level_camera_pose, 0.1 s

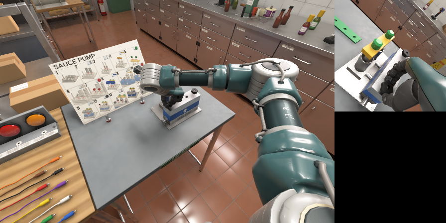R 10 487 475, -3 100 -1, 70 2 71, 23, tips 13 27 124, 24 65 125, 6 65 124, -10 41 57, -22 41 52. Base. Head -23 49. Camera 1472, 0 75 66, 100 0 0
R503622369497600499570502571023t500500500i500500500m500500500r500500500l500500500 B500500500 E500500

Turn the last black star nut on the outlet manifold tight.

R502622369499600499586502551009t501502500i500499500m500499500
